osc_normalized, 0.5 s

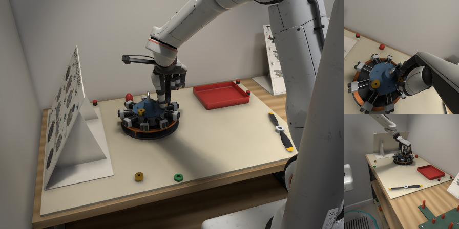R 683 129 100, 0 1 -100, 93 -36 0, 12, tips 23 51 176, 34 85 178, 8 84 177, -14 59 80, -31 59 72. Base. Camera -247 370 628, 82 -24 -52, -29 -96 -2

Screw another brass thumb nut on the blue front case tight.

[0.004, 0.005, 0.000, 0.000, -0.009, -0.825, 1.00, -0.007, 0.000, 0.000, 0.000, 0.000, 0.000, 0.000, 0.000, 0.000, 0.001, 0.009, -0.004, 0.000, 0.000, 0.000, 0.000, 0.000, 0.000]
